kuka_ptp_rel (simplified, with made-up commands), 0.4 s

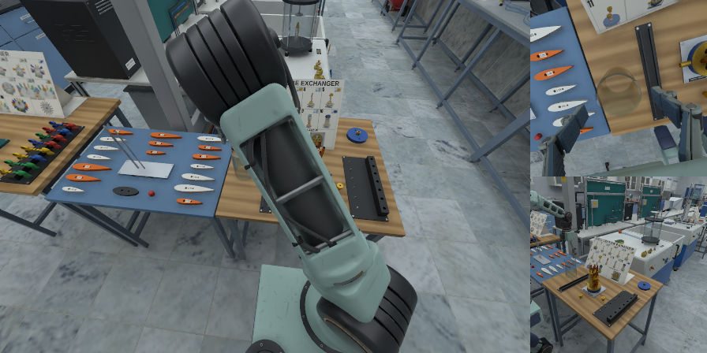R joints -56 42 -37 84 26 63 14, 506 293 191, 0 -1 -100, 1 -100 1, 112. Torso joints 377. Base. Camera -8 144 704, 58 7 -81, 12 -99 0

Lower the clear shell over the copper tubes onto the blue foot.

PTP_REL {A1 0.45, A2 1.30, A3 0.93, A4 0.93, A5 0.68, A6 -2.21, A7 -0.45}
